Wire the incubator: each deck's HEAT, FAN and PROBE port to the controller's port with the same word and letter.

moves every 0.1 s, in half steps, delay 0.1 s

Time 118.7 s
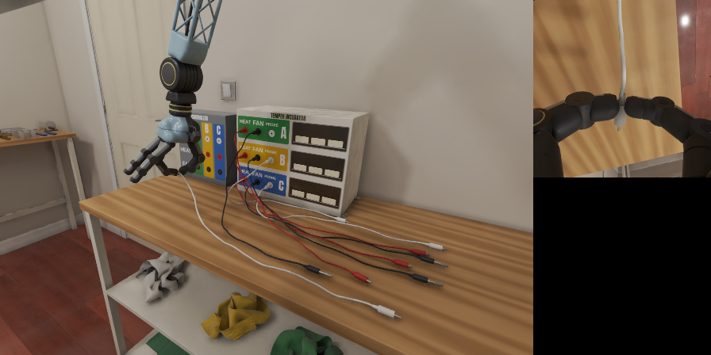C520 R437564434486599502421490440004t500485656i530626655m500512658r470626655e485391400

R596450521498566514500
R596450521501564514500
R594450522502564516500
R597448522504564515500
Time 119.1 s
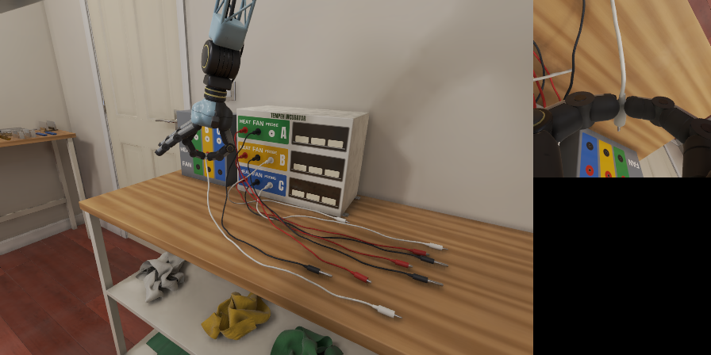C520 R457553440478597509404480483004t500485656i530626655m500512658r470626655e505386385

R602446526505564514500
R604444529507564512500
R597454540507556510500
R586472551506542508500
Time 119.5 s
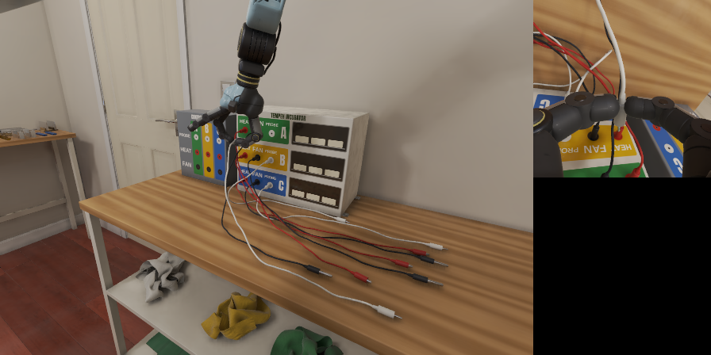C520 R478542445476594523408470527004t500485656i530626655m500512658r470626655e517380369

R564494559504524505500
R547514560
R530522550502502499500
R522520536
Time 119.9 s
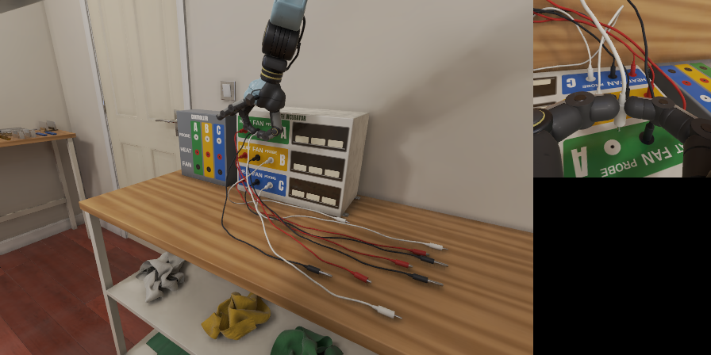C520 R493539457478593530417466544004t500485656i530626655m500512658r470626655e523385365

R512512523
hold
hold
hold
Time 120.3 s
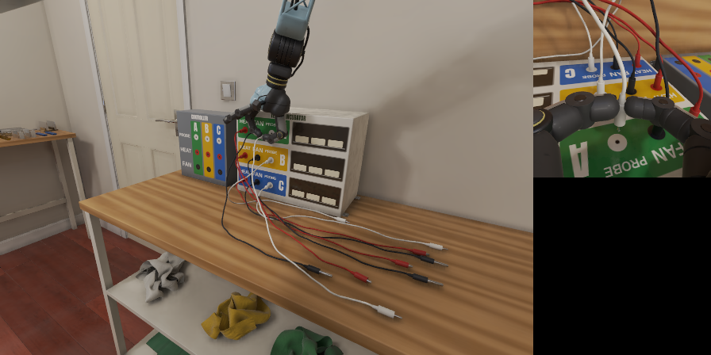C520 R496542462478593530417466545004t500485656i530626655m500512658r470626655e524390367

hold
R503500500
R507498510
R512496516498500501500
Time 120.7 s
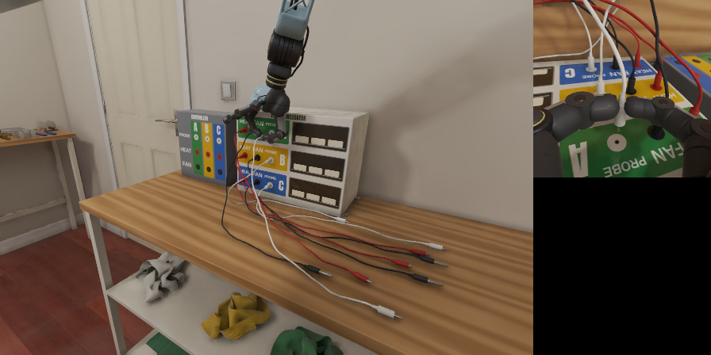C520 R496542462478593531417466544004t500485656i530626655m500512658r470626655e524390367

R512496519
R510500517
R508500514
R507498512
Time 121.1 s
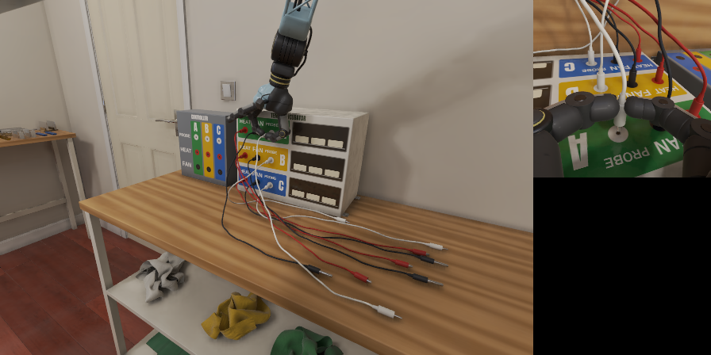C520 R498542466478593530417466545004t500485656i530626655m500512658r470626655e525392367

R506496508505500496500
R506494505509502496500
R506490505511502494500
R509488508511500494500
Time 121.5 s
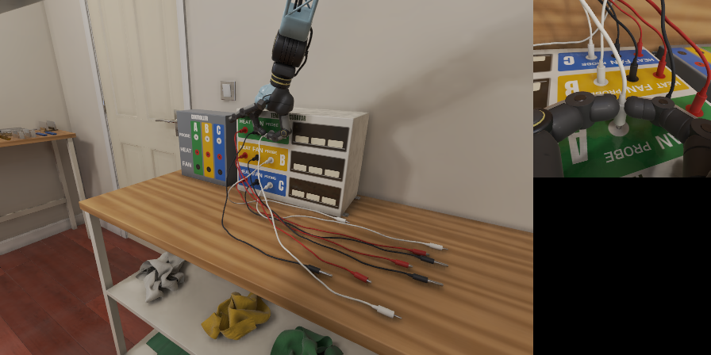C520 R499541467479592533417466544004t500485656i530626655m500512658r470626655e525392368

R511490514512498493500
R512492516512496493500
R513490520
R513490520
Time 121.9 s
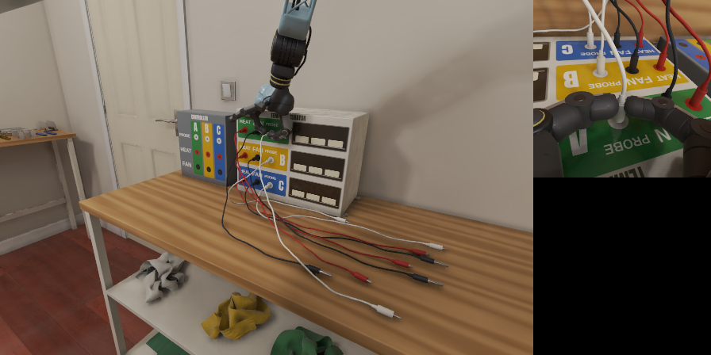C520 R501541469482591539415466540004t500484658i530626655m500512659r470626655e523389368

hold
hold
R507494512r500499501
R503498508
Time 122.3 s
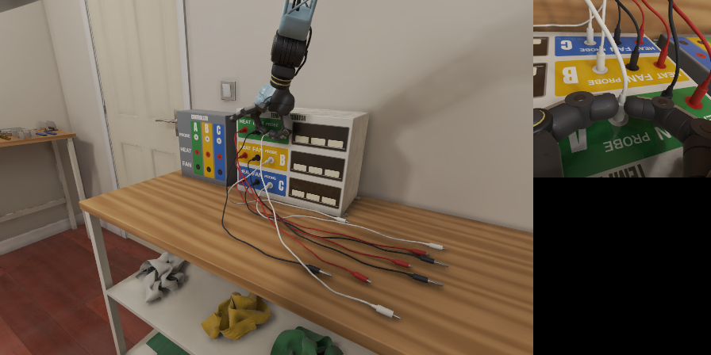C520 R501541470483590539414466539004t500484658i530626655m500512659r470627655e524390368

R502498506r500498501
Rr500499500
hold
hold
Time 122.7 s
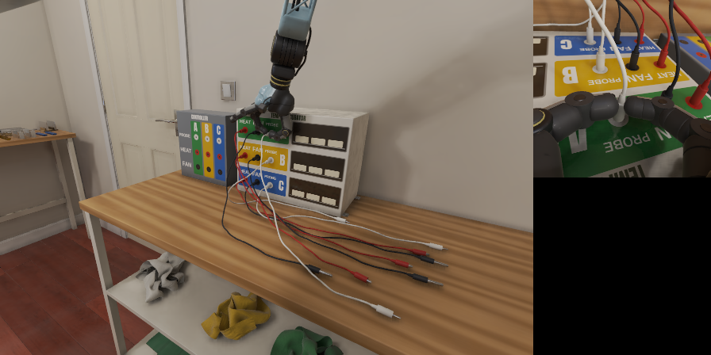C520 R501541470483590540415466539004t500484658i530626655m500512659r470626655e523389369

R502498503t500510494m500483490
R503498500t500500501m500499500
Rt500499500m500500501
R502496499m500501500
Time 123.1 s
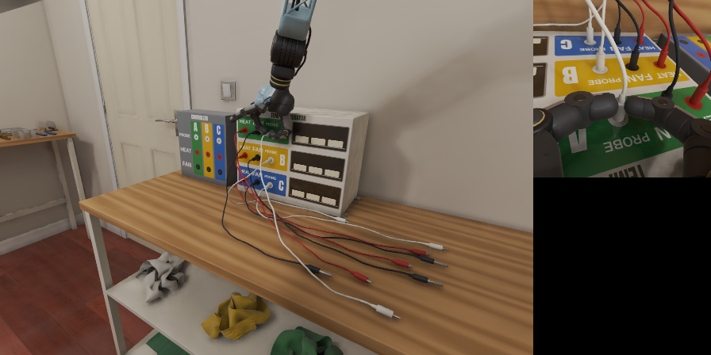C520 R501541469483590540414466539006t500484658i530626655m500513660r470626655e523389369

R500480483t500499499
R497460460t500499499m500500499
R487454430500506500500t500496499m500504499
R485466406497512500500t500496500i500499501m500505500r500500501
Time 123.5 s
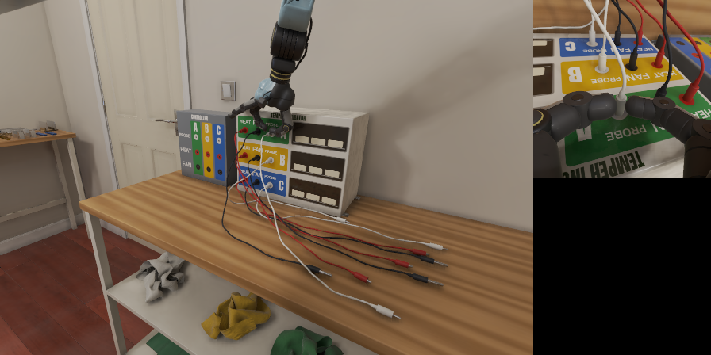C520 R501535464484590541415466540008t500482658i530626655m500513659r470625655e523384366

R501498392493524498500t500497500
R528524381489536496500
R548540377488544497500i500499501
R557544380486546495500r500499501
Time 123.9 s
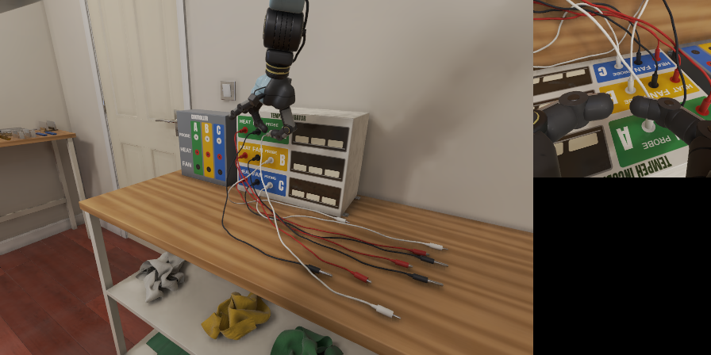C520 R503536441493592539424470557015t500479657i530625656m500518660r470626656e511368365

R568548387485550496500
R576550395483554498500
R590554407483556498500
R602554419483558500500
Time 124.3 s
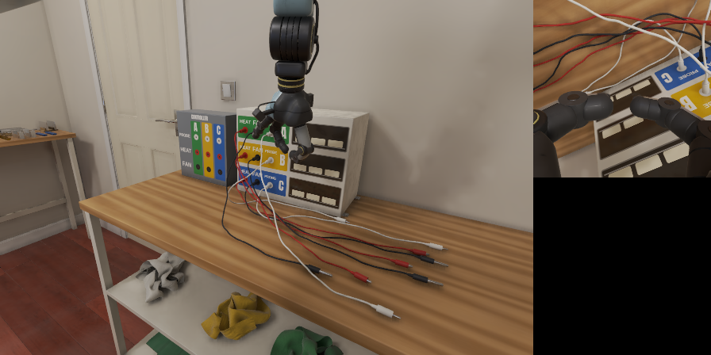C520 R518546418506595530450477583016t500479657i530625657m500518660r470625657e504367371

R609554428484558502500
R612556433482558503500
R614556439484556505500
R618556447486556505500
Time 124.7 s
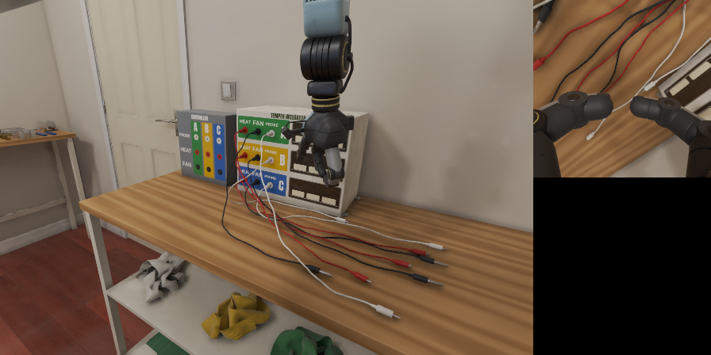C520 R540557403513598514489487598016t500479657i530625657m500518660r470625657e510376373

R625554456488554507500
R629554468489550508500
R632552479490546507500
R629550486493540508500
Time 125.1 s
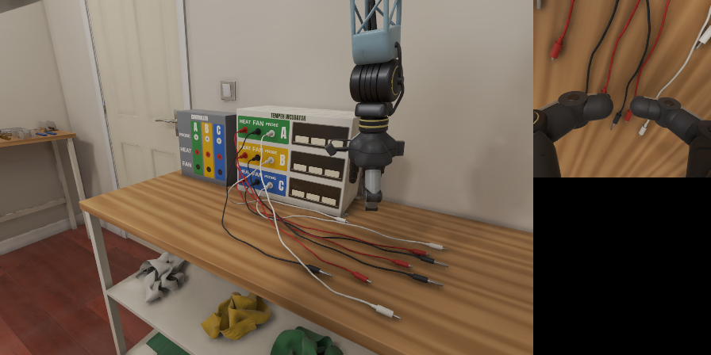C520 R566569394510600501527496596016t500479657i530625657m500518660r470625657e523390370

R620550487496530505500
R610552483498518501500
R587550480e536576481
R566546481
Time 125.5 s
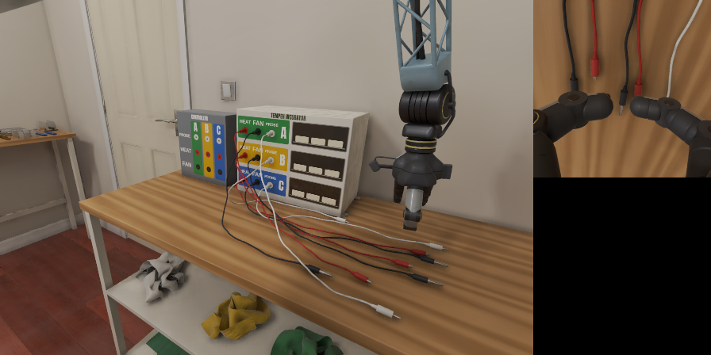C520 R591580391506600496545501589016t500479657i530625657m500518660r470625657e534409364

R544538482
R528530484502500499500
R516516491
hold
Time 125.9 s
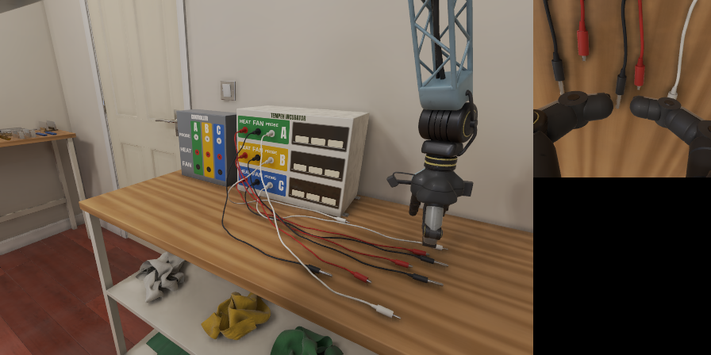C520 R600587387506600497545500589016t500479657i530625657m500518660r470625657e539420360

hold
hold
R510520493
R520542487
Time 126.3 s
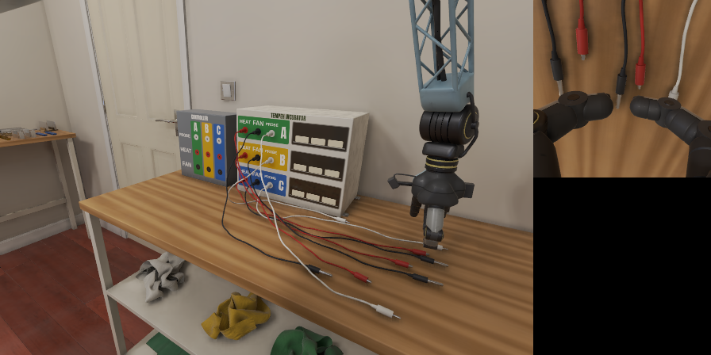C520 R600587387506600497545500589016t500479657i530625657m500518660r470625657e540421360

R521556484
R517554490
R510542493
R503530498500500497500
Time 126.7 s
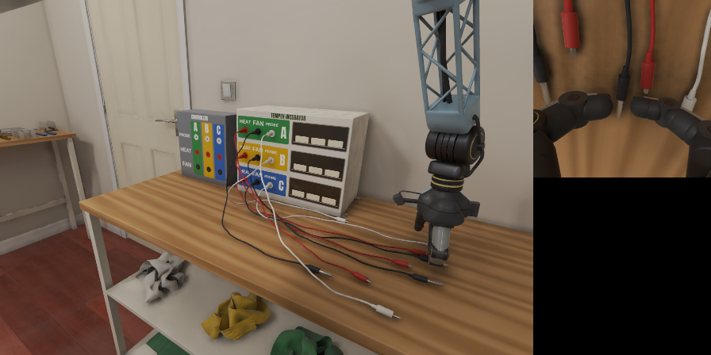C520 R604598385506600497545500589016t500479657i530625657m500518660r470625657e542432358

R489514506
R477506512
R473500518m500501501
R474500515
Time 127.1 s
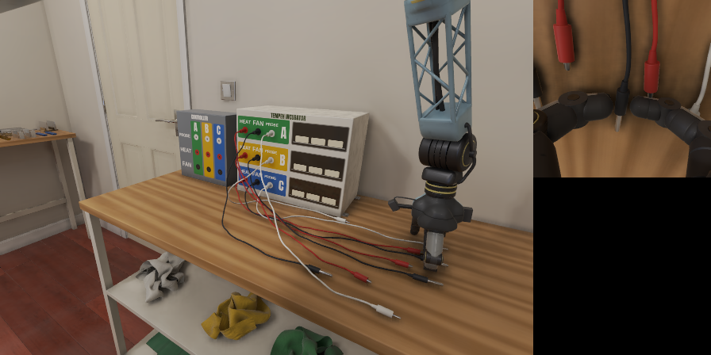C520 R601601386507600497545500589016t500479657i530625657m500518660r470625657e542435359

R484502509
R495504504
R502504499
Rt500501501
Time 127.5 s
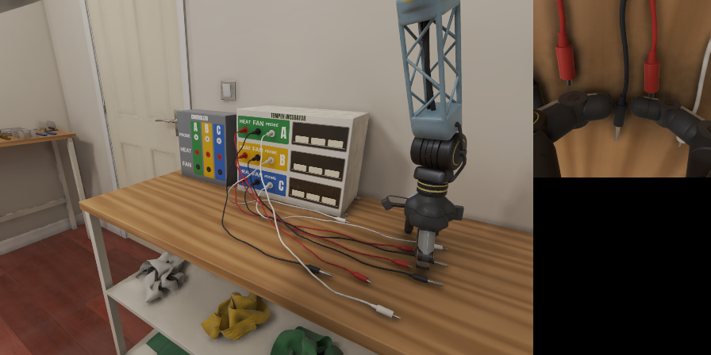C520 R599601388507600497545500589016t500479657i530625657m500518659r470625657e540434362

hold
hold
Rt500503501m500497501
R500506500t500504500m500496500
Rt500504500m500495500
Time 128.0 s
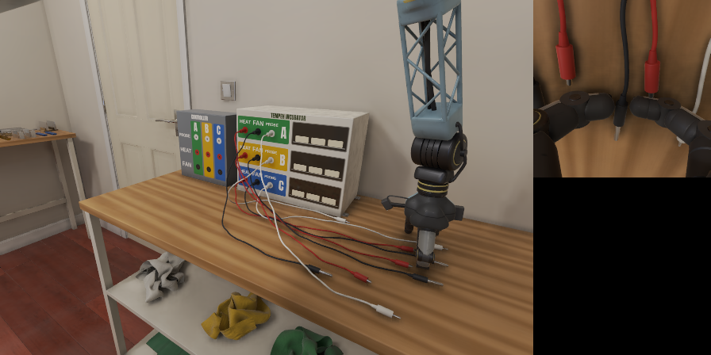C520 R599601388507600497545500589013t500481658i530625657m500517660r470625657e540434361

Rt500504500m500496500
Rt500502499i500499501m500495498r500499501
Rt500509494i500496504m500483490r500496503
Rt500516489i500493506m500472480r500493506
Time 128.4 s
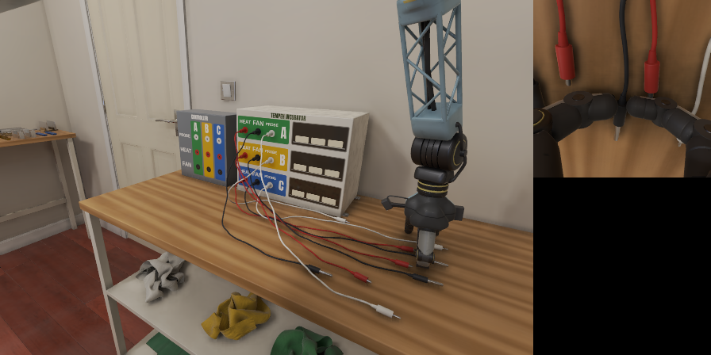C520 R599602388507600497545500589007t500483657i530624657m500514659r470625657e540434361

Rt500518488i500493506m500470478r500492506
Rt500519488i500493506m500470478r500492506
R500504497t500520488i500492506m500470479r500492506
Rr500492506
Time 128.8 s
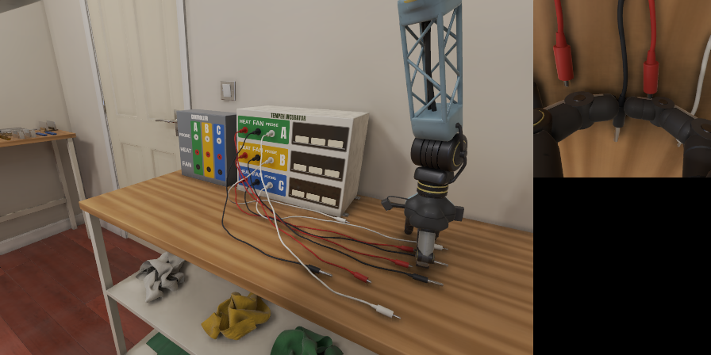C520 R599602388508600498545498589004t500485656i530622659m500512658r470617663e541434361

R498506497i500492506r500492505
R498502497t500519488i500492506r500492505
R498494497
R497480500495500504500i500492506m500469478r500492505
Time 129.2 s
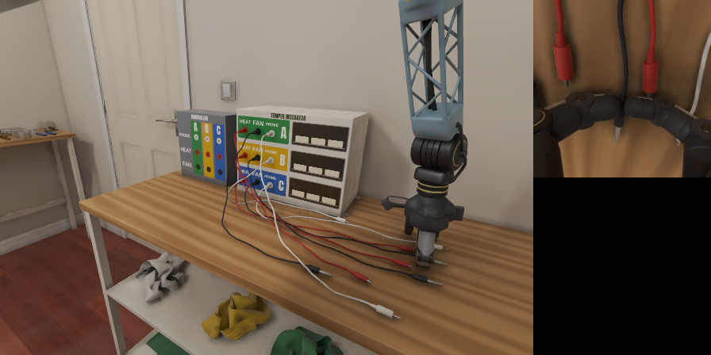C520 R599601388508600499545498589004t500485656i530619662m500512659r470613666e541433361

R496466501i500492506r500492505
R495460504i500492505r500492505
R494466502i500492505r500492505
R498476501498500501500i500492505r500491504
